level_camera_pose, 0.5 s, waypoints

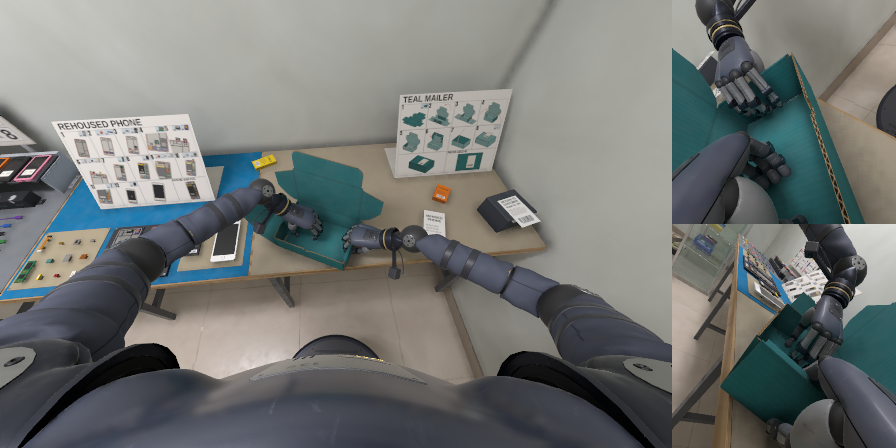R 51 670 336, -28 95 15, -90 -31 30, 4, tips 19 37 123, 26 56 124, 4 55 124, -12 55 121, -28 63 109. L -103 669 389, 1 100 2, -99 0 15, 42, tips 16 -18 124, 21 -75 125, 4 -75 125, -12 -76 122, -27 -78 109. Base. Head 1 57. Camera 1509, 0 84 55, 100 0 0
R513667334472595515410469530004t500500500i500500500m500500500r500500500l500500500 L474667347501600502401500515042t500500500i500500500m500500500r500500500l500500500 B500500500 E500500

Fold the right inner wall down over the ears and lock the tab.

R511672334466593514413463533000t502538479i494484494m501493496r500496498l500498499 L474671347500600501401499515027t500493499i500503500m500502500 E499500
